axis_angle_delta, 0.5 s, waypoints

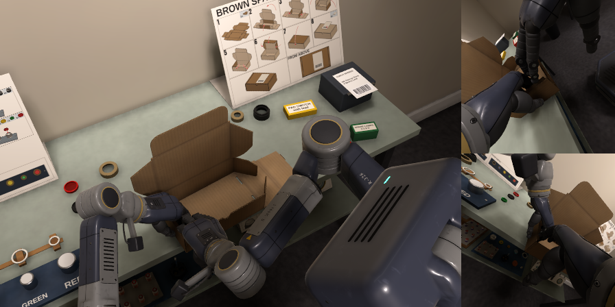R 422 100 870, 27 0 -96, 96 2 27, 96, tips 15 -12 123, 21 107 124, 4 106 125, -13 106 122, -28 104 102. L 513 116 827, 0 -7 -100, 1 100 -7, 5, tips 15 -44 124, 20 -64 125, 5 -63 125, -12 -62 121, -28 -63 109. Base. Camera -47 258 1758, 57 -31 -76, -50 -87 -2

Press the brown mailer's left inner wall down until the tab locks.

right position: 0.1 0.0 -1.0; rotation: -0.02 -0.76 0.65 0.1; thumb: 0.0 0.0 0.0; index: 0.0 0.0 0.0; middle: 0.0 0.0 0.0; ring: 0.0 0.0 0.0; little: 0.0 0.0 0.0
left position: 0.0 0.0 0.0; gripper: 0.0; thumb: 0.3 -1.4 -0.5; index: 0.0 0.6 -0.2; middle: -0.1 0.4 -0.2; ring: 0.0 0.3 -0.1; little: 0.0 0.0 0.0
base: 0.0 0.0 0.0
